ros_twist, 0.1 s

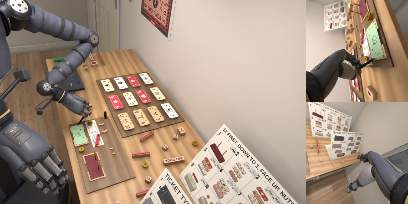R 571 -214 407, 0 0 -100, 100 0 0, 96, tips 15 -12 123, 21 106 124, 4 106 125, -13 107 122, -28 104 102. L 310 276 66, 14 63 -77, -98 22 0, 5, tips 15 -37 124, 24 -57 126, 6 -57 126, -9 -40 59, -20 -38 57. Base. Camera 880 -425 882, -24 73 -64, 92 39 10

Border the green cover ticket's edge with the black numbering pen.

right_twist: {linear: {x: 0.000, y: 0.000, z: 0.000}, angular: {x: 0.00, y: 0.00, z: 0.00}}
right_gripper: {position: 0.096}
right_thumb: {thumb_x: 0.000, thumb_y: 0.000, thumb_z: 0.000}
right_index: {index_x: 0.000, index_y: 0.000, index_z: 0.000}
right_middle: {middle_x: 0.000, middle_y: 0.000, middle_z: 0.000}
right_ring: {ring_x: 0.000, ring_y: 0.000, ring_z: 0.000}
right_little: {little_x: 0.000, little_y: 0.000, little_z: 0.000}
left_twist: {linear: {x: 0.027, y: 0.021, z: 0.000}, angular: {x: 0.00, y: 0.00, z: 0.00}}
left_gripper: {position: 0.000}
left_thumb: {thumb_x: 0.000, thumb_y: 0.000, thumb_z: 0.000}
left_index: {index_x: 0.000, index_y: 0.000, index_z: 0.000}
left_middle: {middle_x: 0.000, middle_y: 0.000, middle_z: 0.000}
left_ring: {ring_x: 0.000, ring_y: 0.000, ring_z: 0.000}
left_little: {little_x: 0.000, little_y: 0.000, little_z: 0.000}
cmd_vel: {linear: {x: 0.000, y: 0.000}, angular: {z: 0.00}}
